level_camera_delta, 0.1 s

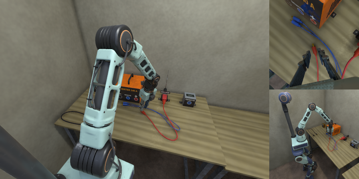R 61 630 629, -12 98 15, 78 0 62, 32. Base. Camera 700, -1 60 80, 100 1 0

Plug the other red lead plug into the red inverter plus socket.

R500518500505500504500
